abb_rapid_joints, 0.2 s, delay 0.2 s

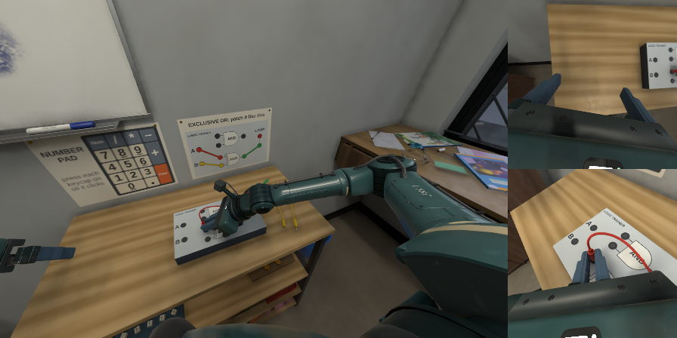R joints 73 46 -97 113 56 -27 19, 463 -26 851, 37 69 -62, 88 -48 -1, 11. L joints 111 81 -108 129 -103 66 -144, 431 296 961, 48 -13 -87, -27 -96 0, 110. Torso joints 345. Base. Camera 110 -34 1289, 75 -32 -58, -39 -92 0
T_ROB_R: MoveAbsJ [73.0,46.0,-97.0,113.4,55.9,-26.7,19.4], vmax, fine, tool0;
T_ROB_R: g_MoveTo 10.6;
T_ROB_L: MoveAbsJ [110.8,80.9,-107.7,129.3,-102.8,65.6,-143.9], vmax, fine, tool0;
T_ROB_L: g_MoveTo 110.0;
Set_torso [345.1];
Set_base [0.0,0.0,0.0];

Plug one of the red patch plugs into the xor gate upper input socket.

T_ROB_R: MoveAbsJ [74.9,46.3,-96.7,114.5,58.0,-28.4,19.2], vmax, fine, tool0;
T_ROB_R: g_MoveTo 0.4;
Set_base [-0.1,0.0,0.0];
